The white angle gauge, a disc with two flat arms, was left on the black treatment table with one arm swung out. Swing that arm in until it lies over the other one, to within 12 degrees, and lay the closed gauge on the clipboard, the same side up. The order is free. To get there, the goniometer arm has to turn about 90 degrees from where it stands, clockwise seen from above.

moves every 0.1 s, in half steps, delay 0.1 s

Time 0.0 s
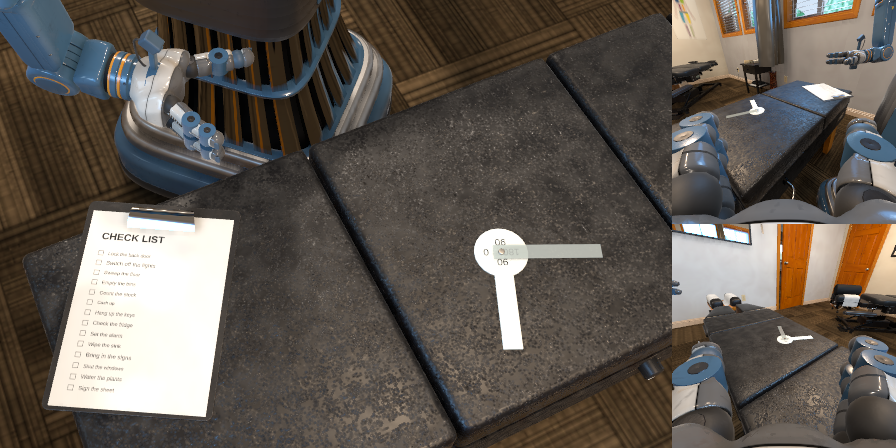C561 R466717419598507480480500402115t500428616i515570617m485570617e418637419 L570719511463507407407497536114t500572616i515429617m485429617e561652595

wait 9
R504500499
R520506489502502506500
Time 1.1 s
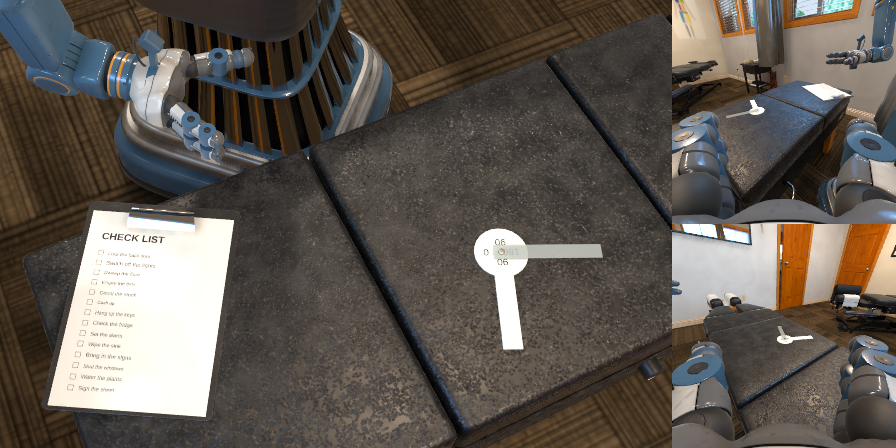C561 R466717419598507480480500402115t500428616i515570617m485570617e418637418 L570719511463507407407497536114t500572616i515429617m485429617e561652595

R544514479502506512500
R569522466502508518500
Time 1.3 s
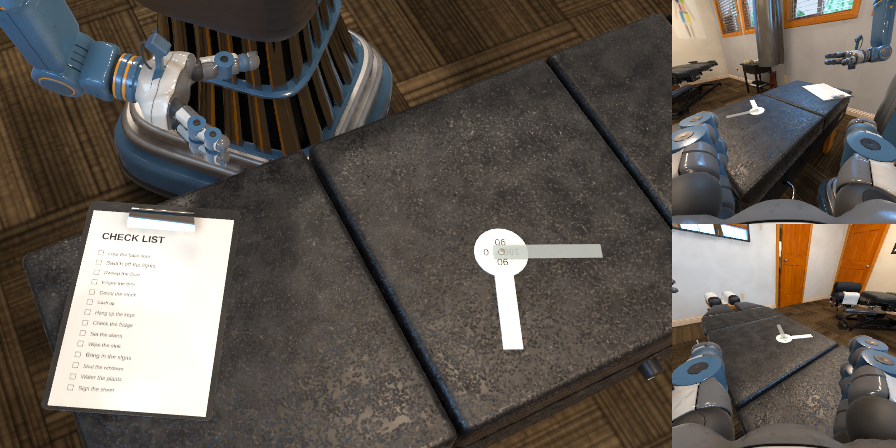C561 R471719417597511478478500403115t500428616i515570617m485570617e421636417 L570719511463507407407497536114t500572616i515429617m485429617e561652595

R587528458504510524500
R598532452505512526500
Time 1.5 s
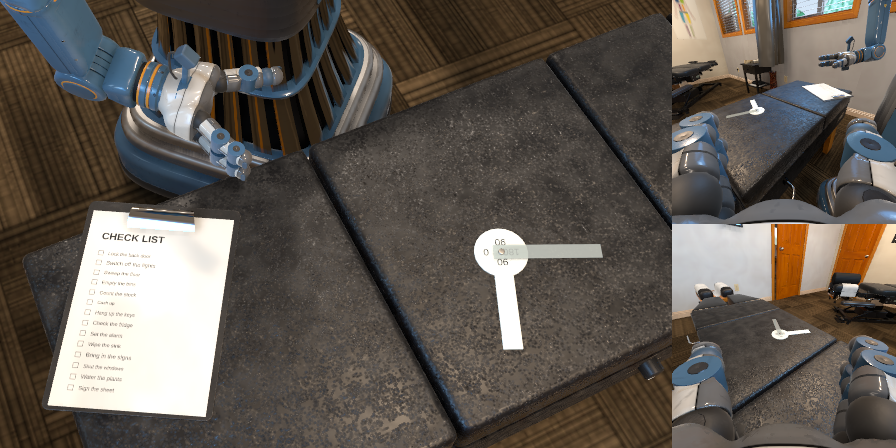C561 R480722412595520475474500403115t500428616i515570617m485570617e427634416 L570719511463507407407497536114t500572616i515429617m485429617e561652595

R600534452505514528500
R601536449506514530500
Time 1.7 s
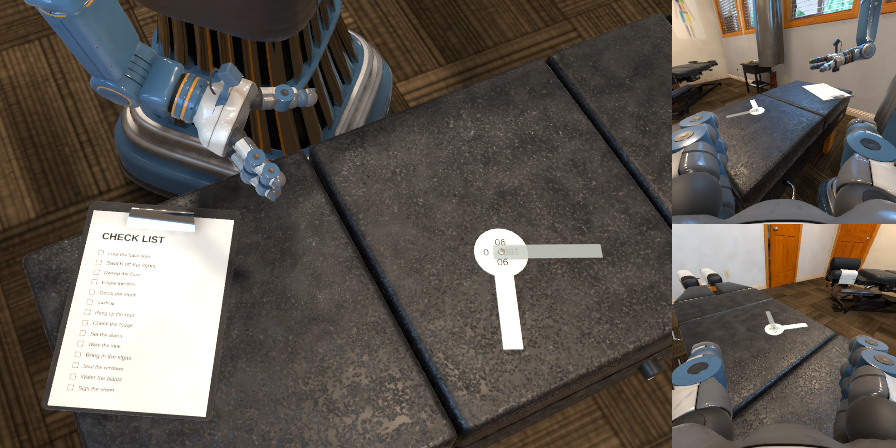C561 R491726406591529471470499405115t500428616i515570617m485570617e435633414 L570719511464507407407497536114t500572616i515429617m485429617e561652595

R601536449503512528500
R601538449503512528500
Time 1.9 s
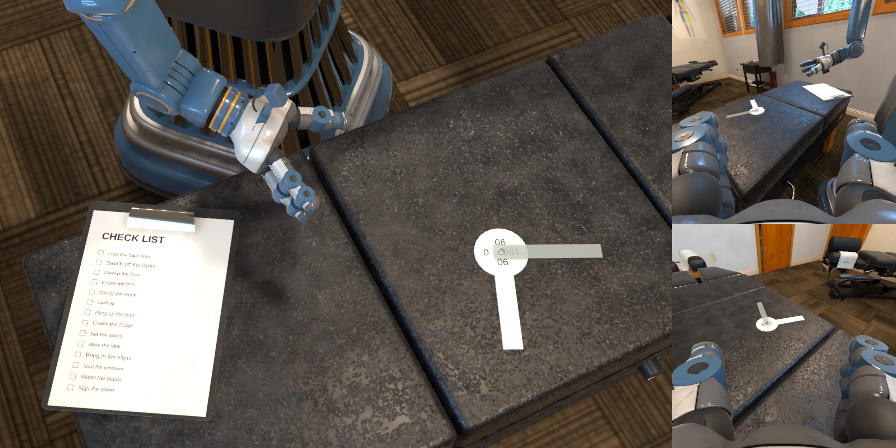C561 R503730400586539467466497406115t500428616i515570617m485570617e443632413 L570719511464507407407497536114t500572616i515429617m485429617e561652595

R600538452505514528500
R600540452505514528500e584504499
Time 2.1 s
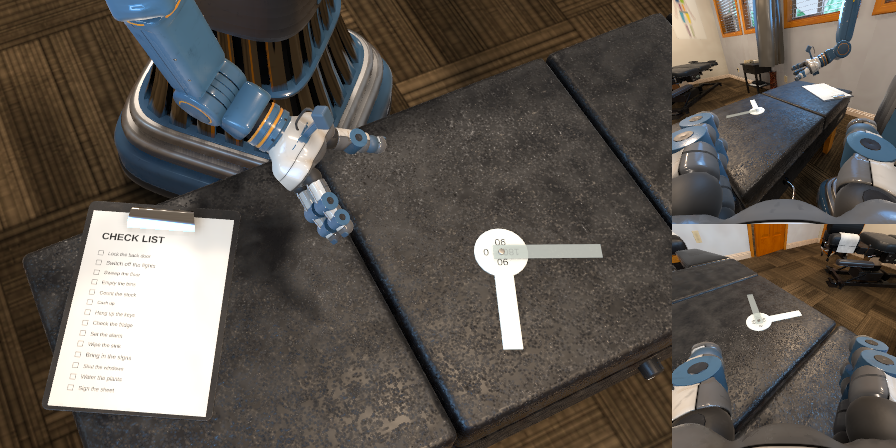C561 R514734395580548464462495408115t500428616i515570617m485570617e453633412 L570719511464507407407497536114t500572616i515429617m485429617e561652595

R601542449505514528500e587512502
R599544450505514528500e597518507
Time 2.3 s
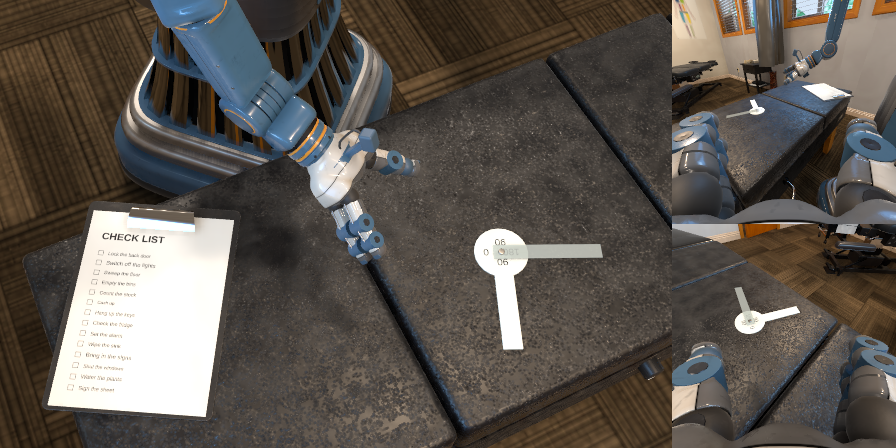C561 R525739389573557462458493409115t500428616i515570617m485570617e462634412 L570719511464507407407497536114t500572616i515429617m485429617e561652595

R598546452503512528500
R592550454503512528500e621526527
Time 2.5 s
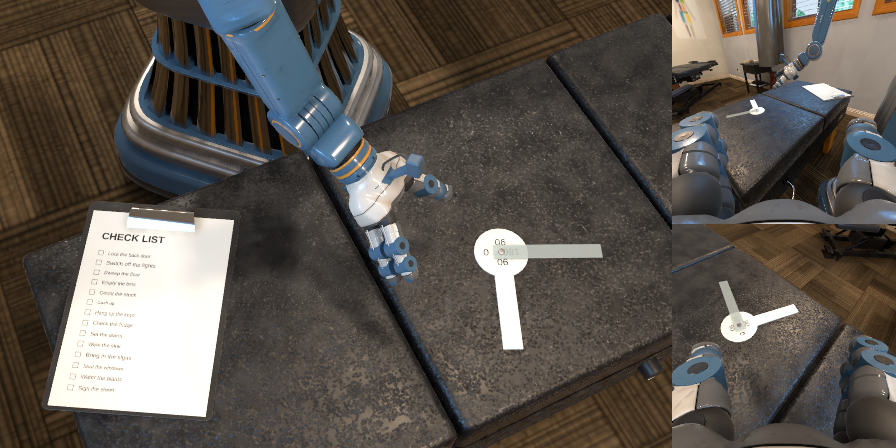C561 R535744384565565460455490411115t500428616i515570617m485570617e473637413 L570719511464507407407497536114t500572616i515429617m485429617e561652595

R586554456505512526500e637530544
R574550462503510520500e632536554
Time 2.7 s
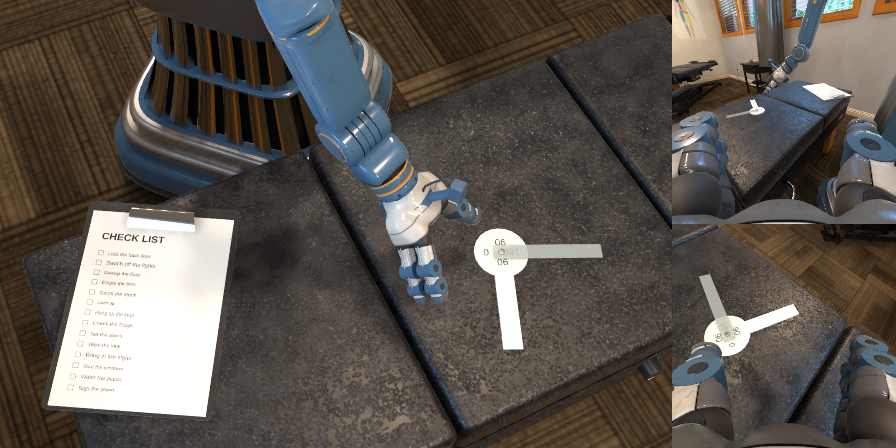C561 R545750379557571459453488413115t500428616i515570617m485570617e487641417 L570719511464507407407497536114t500572616i515429617m485429617e561652595

R561542469501508516500e606542551
R543536477500506513500e572542537
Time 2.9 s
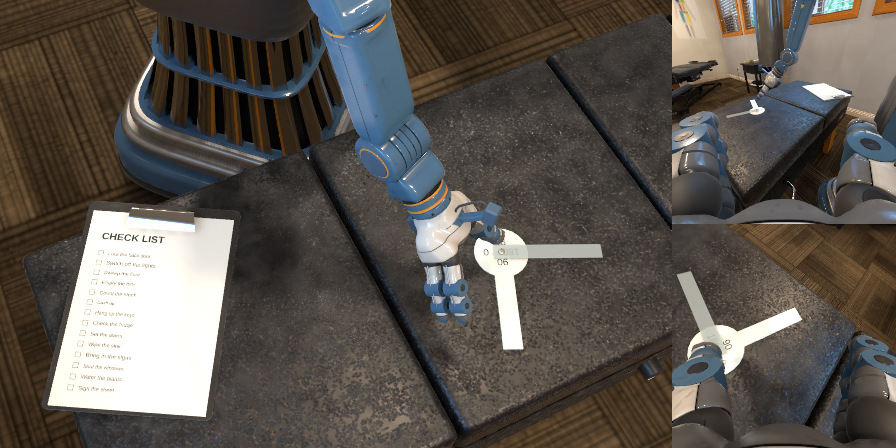C561 R552755376551575458451486414115t500428616i515570617m485570617e499645422 L570720511464507407407497536114t500572616i515429617m485429617e561652595

R528530484499504509500e544536525
R512518492e523522513
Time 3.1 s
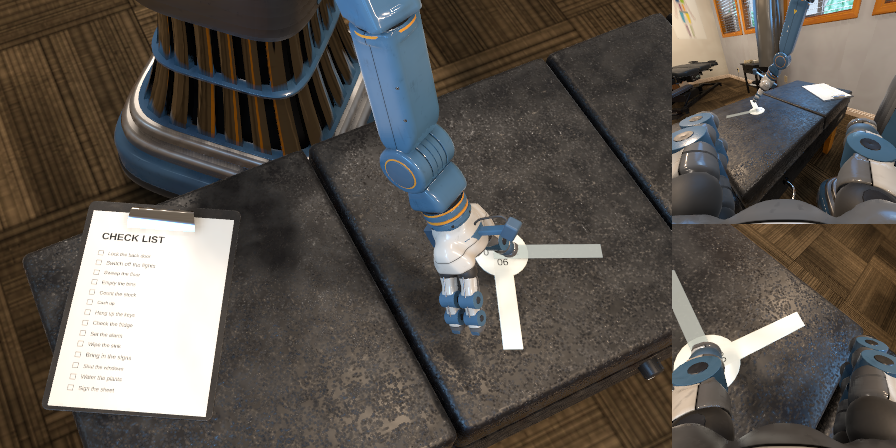C561 R555759374548577458450484415115t500428616i515570617m485570617e504649425 L570719511464507407407497536114t500572616i515429617m485429617e561652595

hold
hold
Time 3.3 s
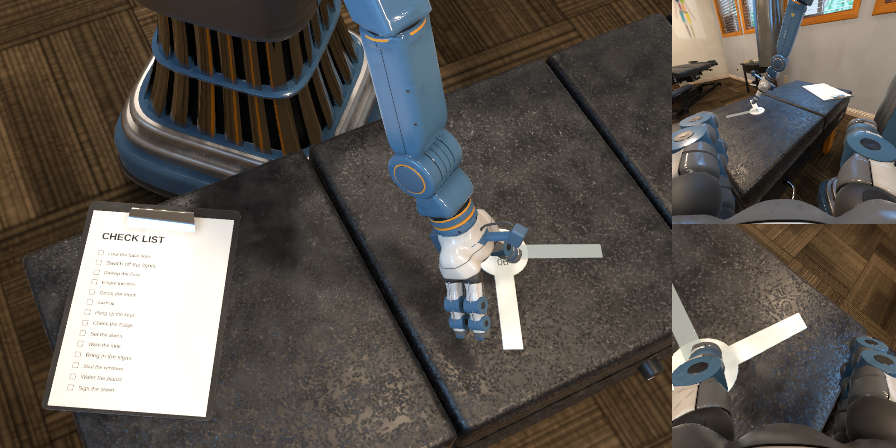C561 R556759374548577457450484415115t500428616i515570617m485570617e505650425 L570719511463507407407497536114t500572616i515429617m485429617e561652595

hold
R498520501
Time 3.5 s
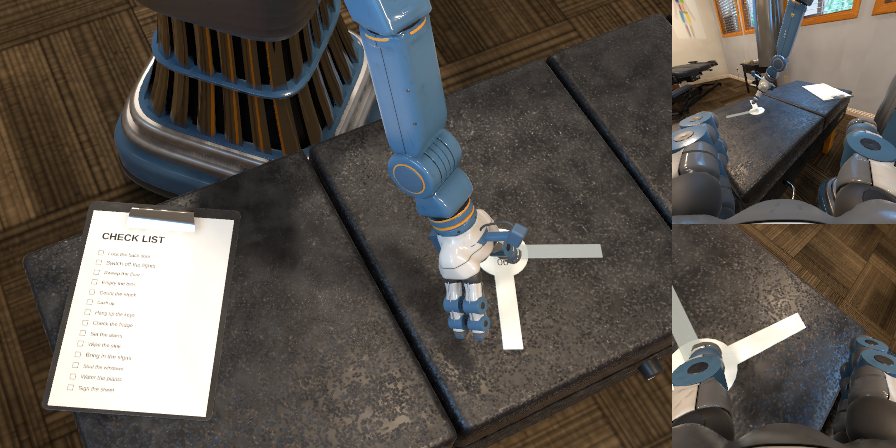C561 R556760374548577457450483415115t500428616i515570617m485570617e505650425 L570719511463507407407497536114t500572616i515429617m485429617e561652595

R496540501e513534506
R496542499e518538511
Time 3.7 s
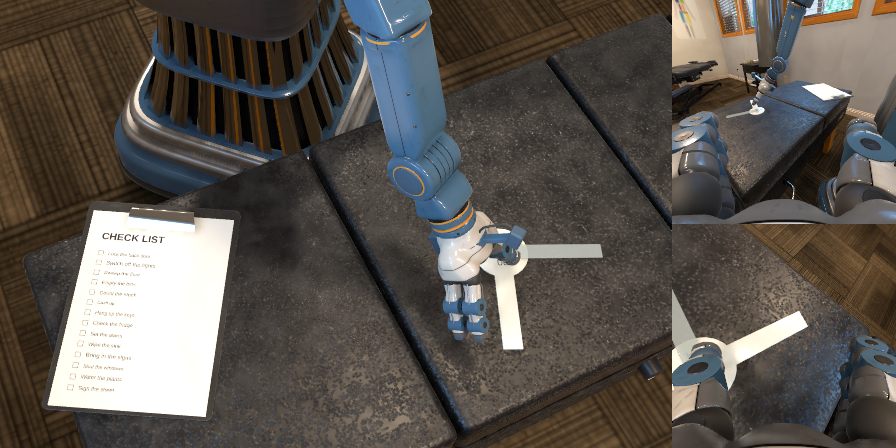C561 R555764374548577457450484415115t500428616i515570617m485570617e506654426 L570719511463507407407497536114t500572616i515429617m485429617e561652595

R497530503
R487514513500500500500
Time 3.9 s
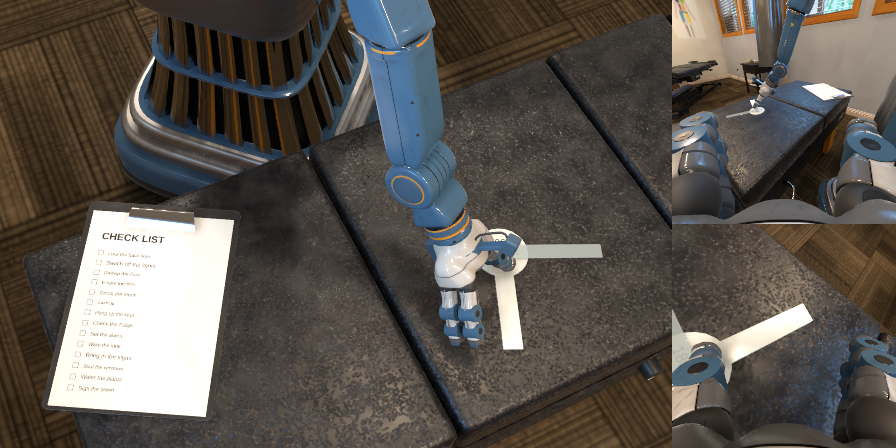C561 R555767374548577457450484415115t500428615i515570617m485570617e508657427 L570719511463507407407497536114t500572616i515429617m485429617e561652595

R470508525501502504500e516490516
R457506534502500506500e528486526
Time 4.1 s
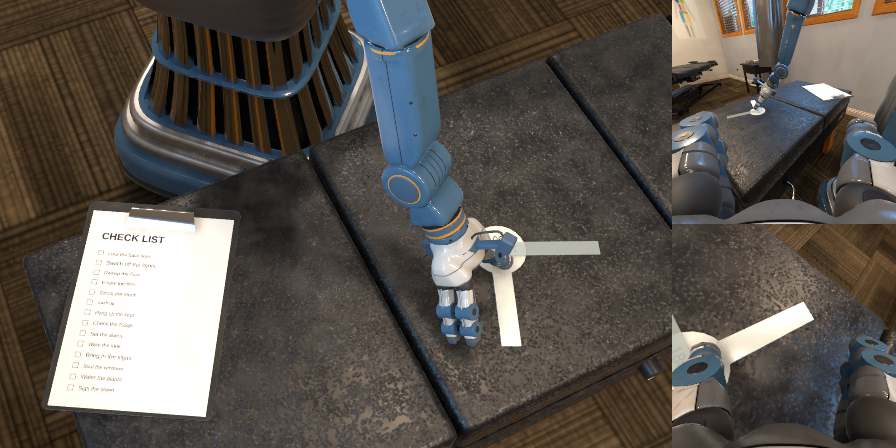C561 R553767376548577458449484415115t500427615i515570617m485570617e508656427 L570719511463507407407497536114t500572616i515429617m485429617e561652595

R448506541502500506500e532484533
R453506537
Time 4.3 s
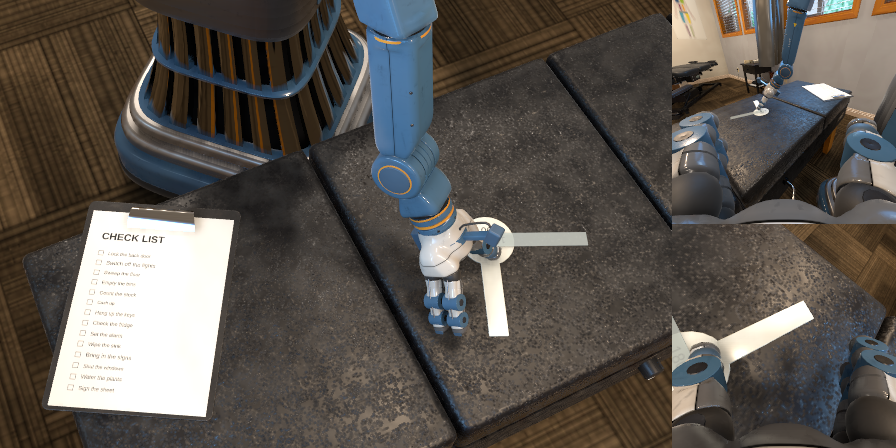C561 R547767381547578459450485415115t500427615i515570617m485570617e511653430 L570719511463507407407497536114t500572616i515429617m485429617e561652595

R465504527499500504500t500501501
R480494515
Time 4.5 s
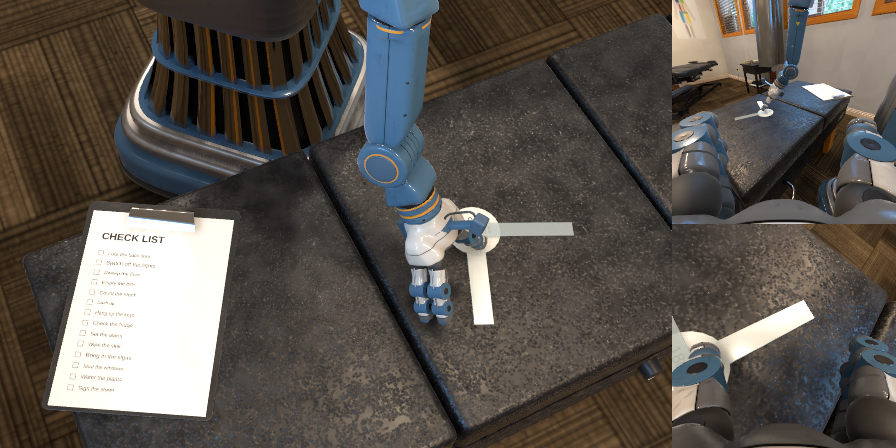C561 R544767384546579459449485415115t500427615i515570617m485570617e512652432 L570719511463507407407497536114t500572616i515429617m485429617e561652595

R494482508502500506500
R511474515510504511500e508464518
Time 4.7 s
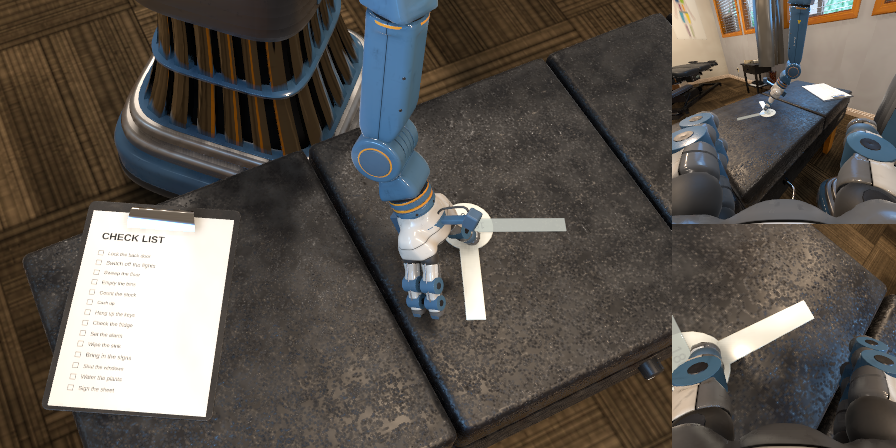C561 R543766385545580459450485415115t500428616i515570617m485570617e512650432 L570719511463507407407497536114t500572616i515429617m485429617e561652595

R520472529522510520500e507456521
R525476538531516530500e487458500
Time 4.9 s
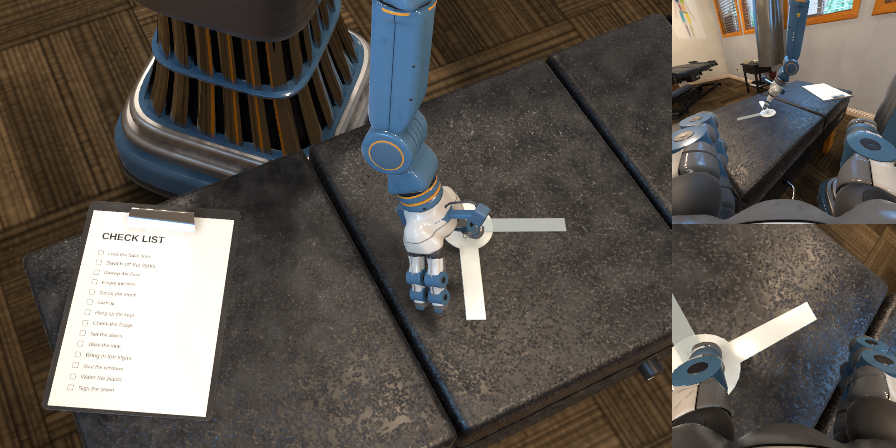C561 R545763388538585465448488416115t500429616i515570617m485570617e513645435 L570719511463507407407497536114t500572616i515429617m485429617e561652595

R529484541537518536500e459478465
R529490535537518536500e446508446
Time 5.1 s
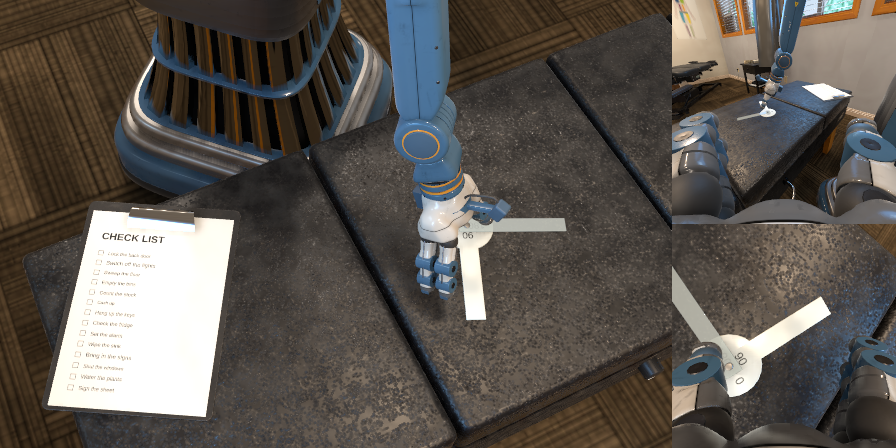C561 R549761392524594475443493418115t500429616i515570617m485570617e510642432 L570719511463507407407497536114t500572616i515429617m485429617e561652595

R527494531537518534500e456538450
R522498526531516530500e475556464
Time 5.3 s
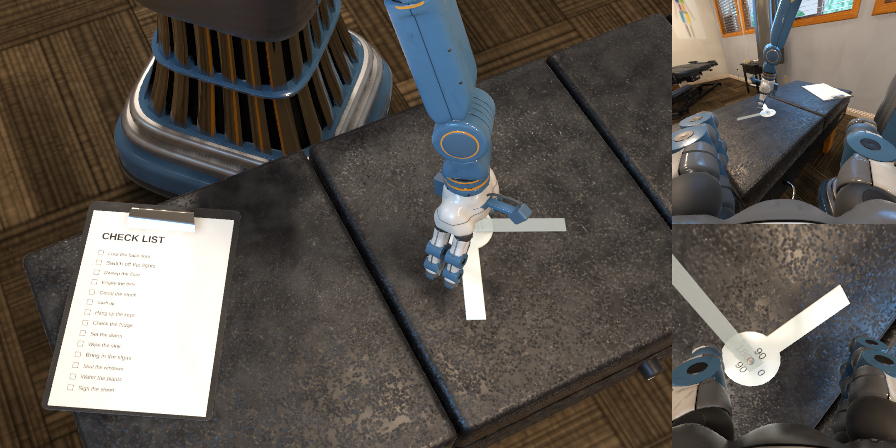C561 R552761396510599487438496422115t500429616i515570617m485570617e505646426 L570719511463507407407497536114t500572616i515429617m485429617e561652595

R517504524527514525500e491562480
R511508520523512520500e498562488
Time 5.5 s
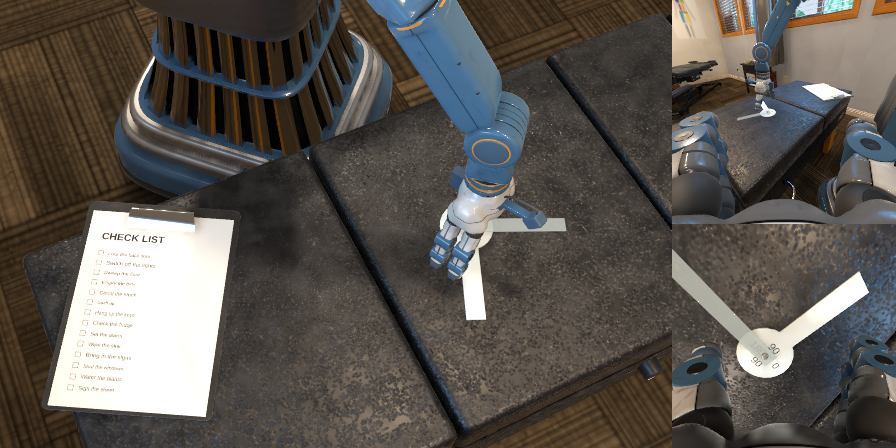C561 R554761398500600496434498425115t500429616i515570617m485570617e504653424 L570720511463507407407497536114t500572616i515429617m485429617e561652595

R508506512517508513500e500550494
R504504507509504508500
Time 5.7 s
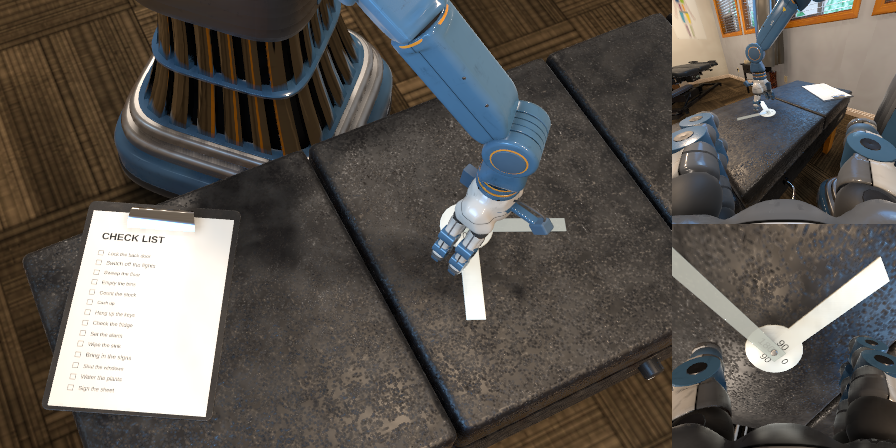C561 R555762400495600503432499427115t500429616i515570617m485570617e504658423 L570719511463507407407497536114t500572616i515429617m485429617e561652595

hold
R501498502
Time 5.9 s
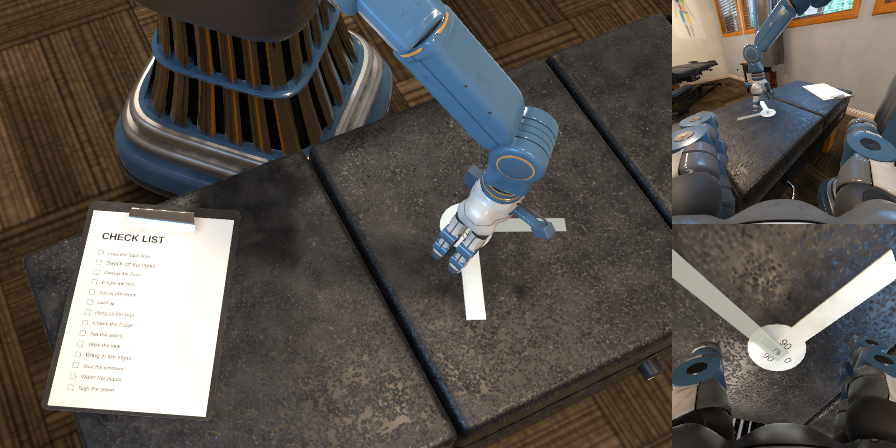C561 R555762400494600505431499427115t500429616i515570617m485570617e504659424 L570719511463507407407497536114t500572616i515429617m485429617e561652595

hold
R500502500
R500520500
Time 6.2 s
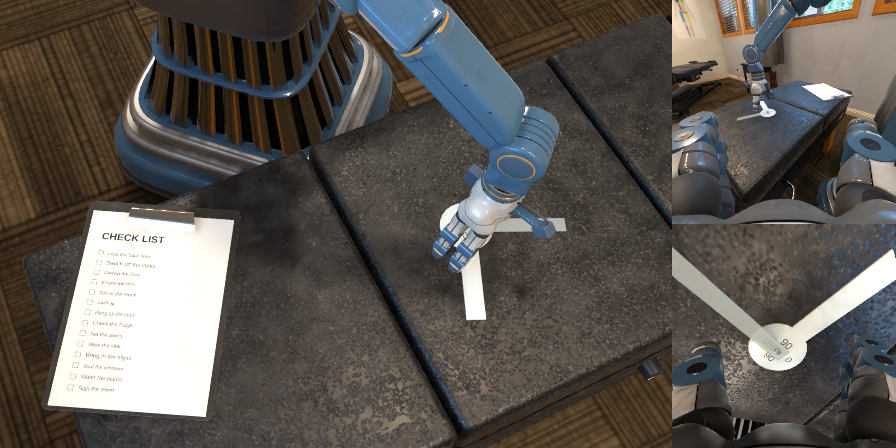C561 R555762400494600505431499427115t500429616i515570617m485570617e504660424 L570719511463507407407497536114t500572616i515429617m485429617e561652595

R501538502
R501540502
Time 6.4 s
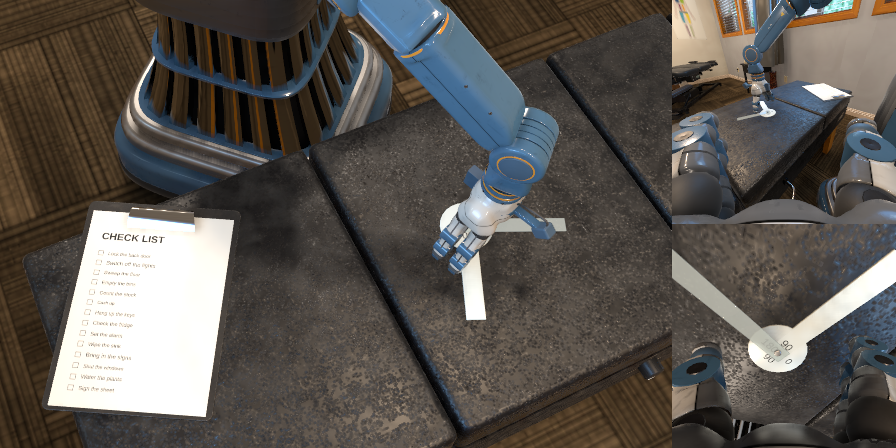C561 R555765400494600505431499427115t500429616i515570617m485570617e505663424 L570719511463507407407497536114t500572616i515429617m485429617e561652595

R501530502
R500516500
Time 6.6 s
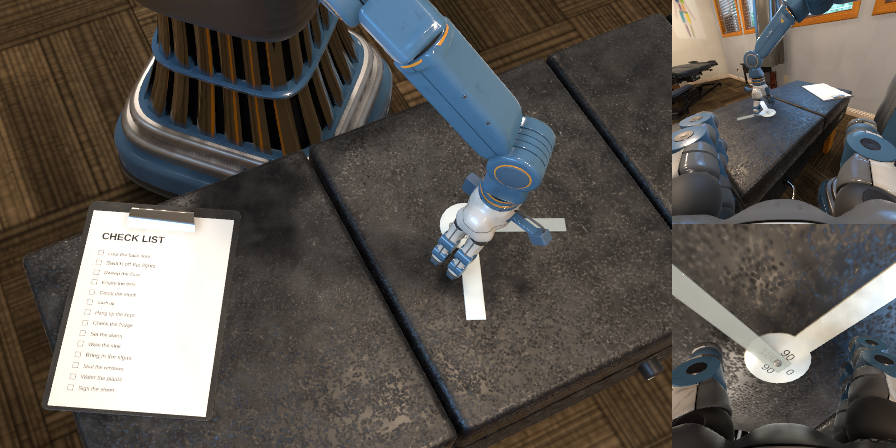C561 R555769400494600505431499427115t500429616i515570617m485570617e505667424 L570719511463507407407497536114t500572616i515429617m485429617e561652595

R500504500
hold
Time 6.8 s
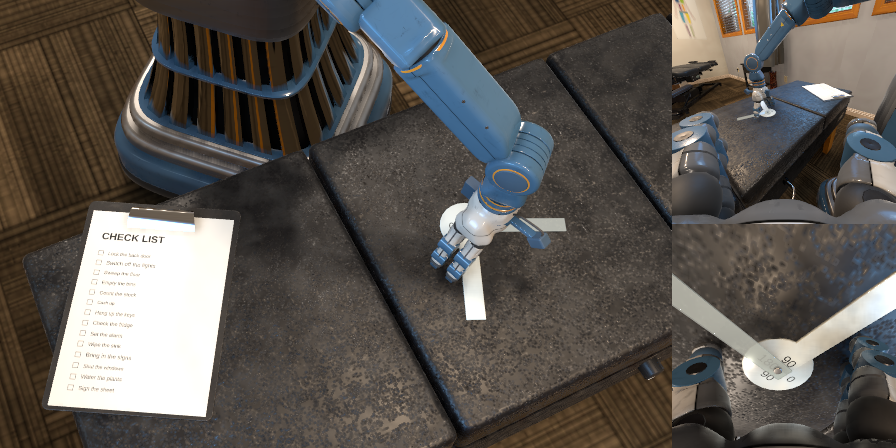C561 R555770400494600505432499427115t500428616i515571617m485570617e505667425 L570719511463507407407497536114t500572616i515429617m485429617e561652595

hold
R500500500t500504500i500495500m500495500
R501500497t500505500
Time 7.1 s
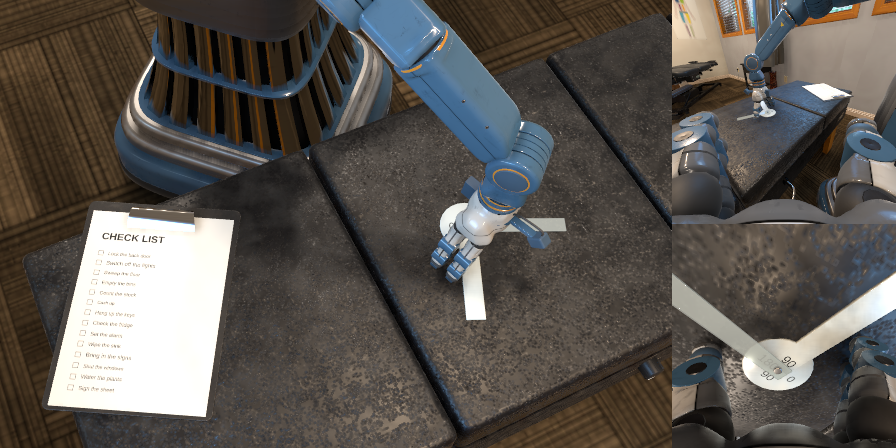C561 R555770400494600505432499427115t500429616i515571617m485570617e505667424 L570719511463507407407497536114t500572616i515429617m485429617e561652595

R504498494500506500500i500494500
R504498492500510500500t500505500i501494500m500496499
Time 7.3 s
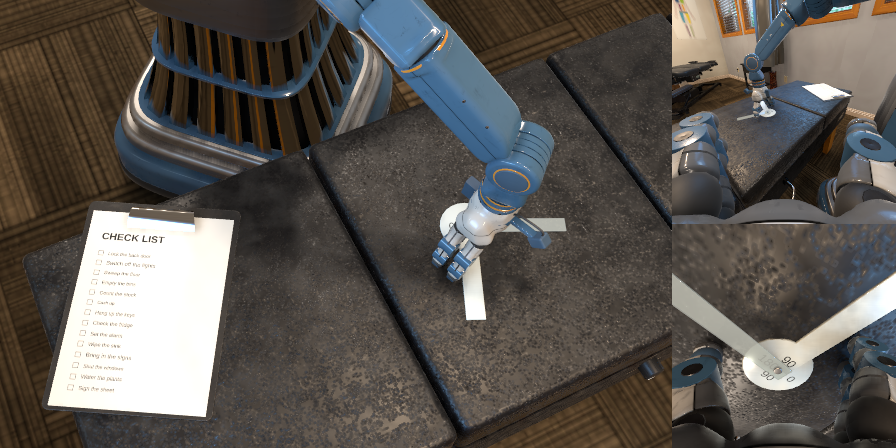C561 R556770400494600505431499427113t500431616i515568617m485566618e505667425 L570719511463507407407497536114t500572616i515429617m485429617e561652595

R505500490500514500500t500505500i501494500m500496499
R505500490500516500500t500505500i501494500m500496500
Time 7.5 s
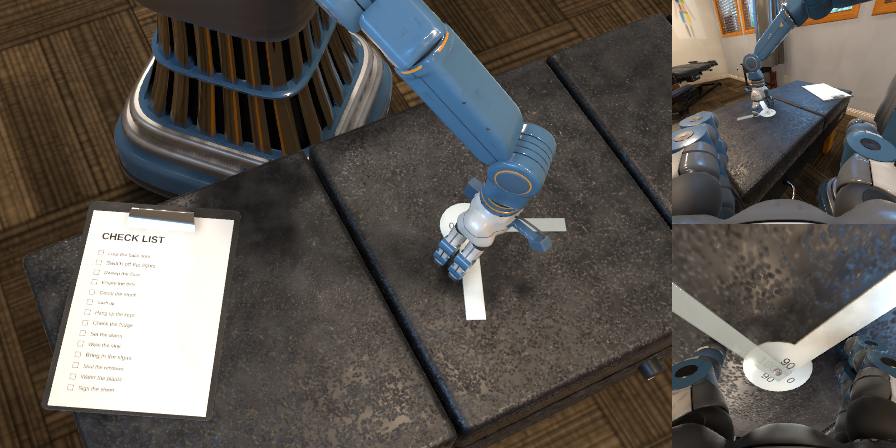C561 R556770399494600505428499431108t500434616i515565617m485564618e506668425 L570719511463507407407497536114t500572616i515429617m485429617e561652595

R505500490500516500500t500505500i500494501m500495500
R502500489500516500500t500505500i500493501m500495500e492516496
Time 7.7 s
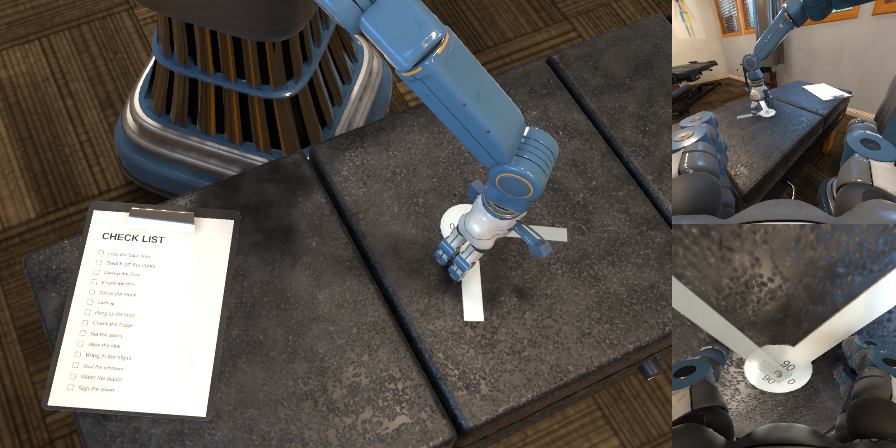C561 R557770398494600505424499435103t500437616i515563617m485562617e506669425 L570719511463507407407497536114t500572616i515429617m485429617e561652595

R501500489500514500500t500505500i500493501m500495500e490514495
R499500490502514499500t500505500m500495500e496508499
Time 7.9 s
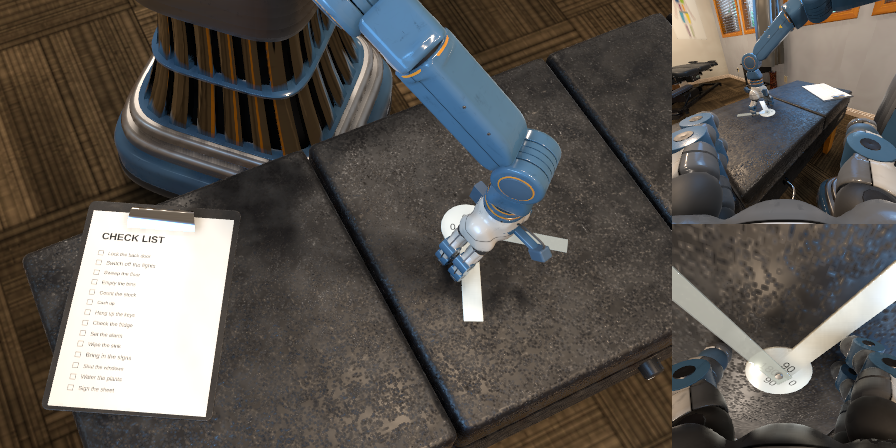C561 R557770396494600505420499440097t500440616i515560617m485558617e505671425 L570719511463507407407497536114t500572616i515429617m485429617e561652595

R501500491501514497500t500505500i501494500m500495500
R501500491499512498500t500505500i501494500m500495500
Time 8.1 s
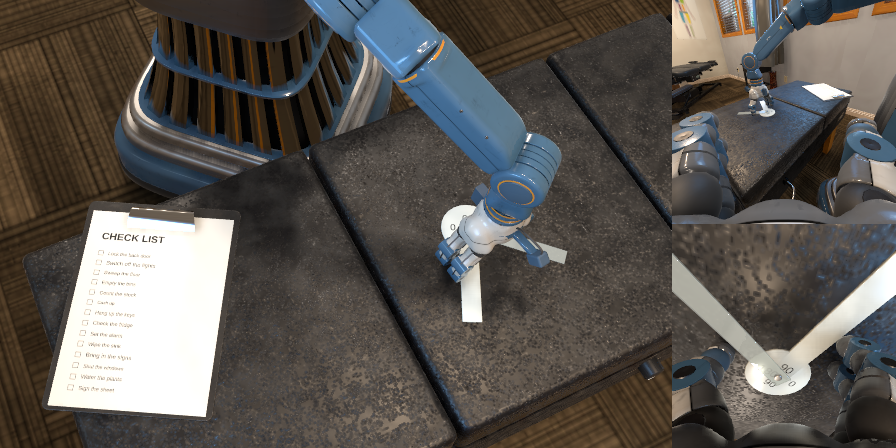C561 R557769395495600506417499444092t500443616i515558617m485556617e505671425 L570719511463507407407497536114t500572616i515429617m485429617e561652595

R499500492500512500500t500505500m500495500
R498500494500512500500t500505500i501494500m500495500
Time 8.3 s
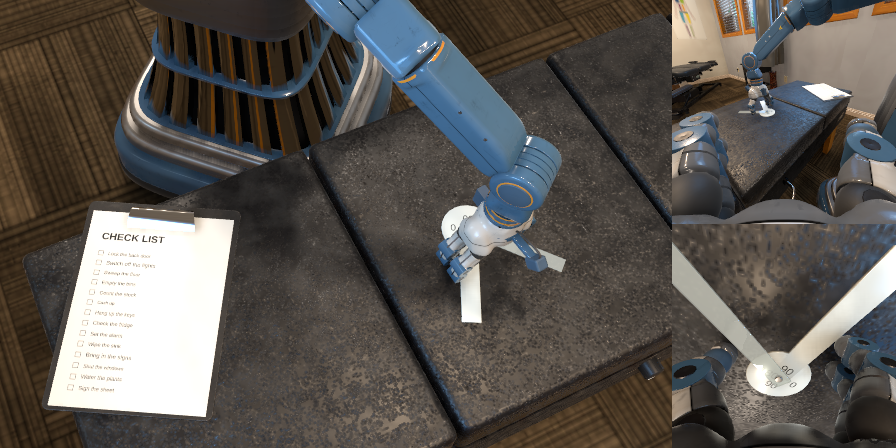C561 R557769394495600505414499448086t500445616i515555617m485553617e505672425 L570719511463507407407497536114t500572616i515429617m485429617e561652595

R497500492500512500500t500505500i500494500m500495500
R497500491502512499500t500505500i500494501m500495500
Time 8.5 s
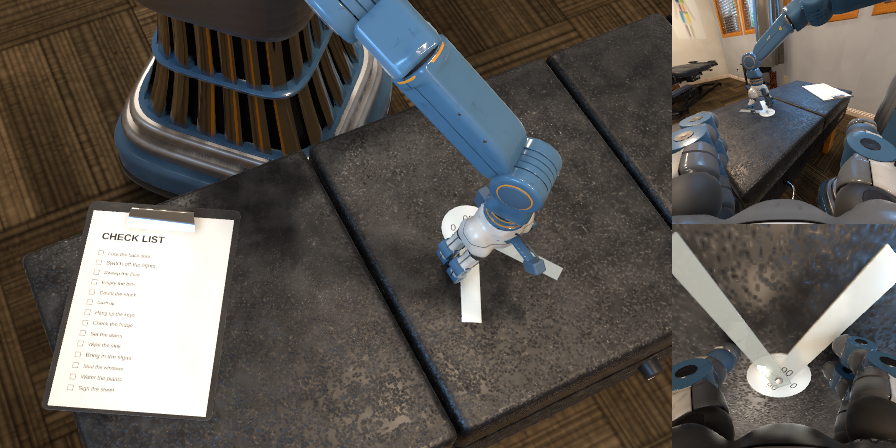C561 R557769394495600506412499453081t500448616i516553617m485551617e505672425 L570719511463507407407497536114t500572616i515429617m485429617e561652595

R497500492502512499500t500505499i500494500m500495499
R498502494500510500500t500505498i500494499m500495498
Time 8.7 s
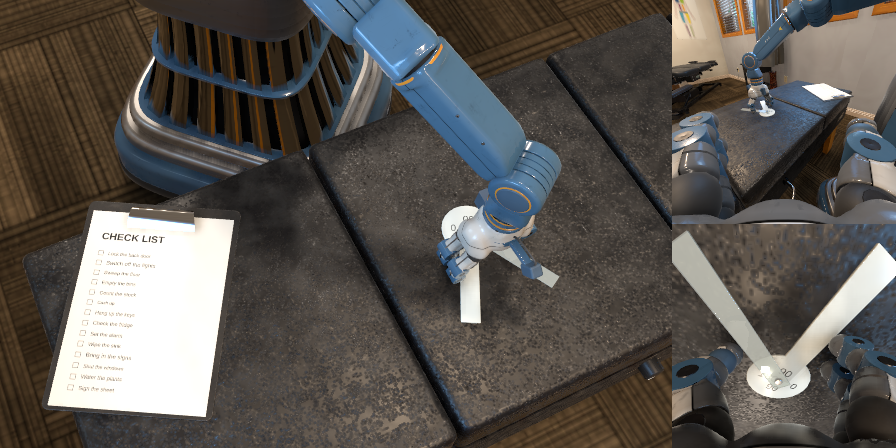C561 R557769393496600506410499457076t500450616i515550617m485548617e505673425 L570719511463507407407497536114t500572616i515429617m485429617e561652595

R498504494497510499500t500505497i500495498m500494497e492502496
R498504494497510497500t500505497i500493497m500494497
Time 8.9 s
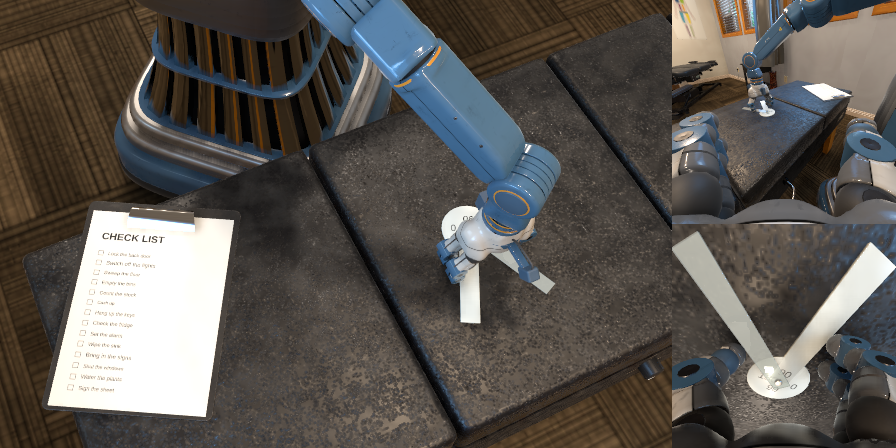C561 R557769392496600506408499460070t500453615i515547616m485545616e504673424 L570719511463507407407497536114t500572616i515429617m485429617e561652595

R498504494496510495500t500505497i500493497m500495497
R498504494494510496500t500505497i500494497m500495497
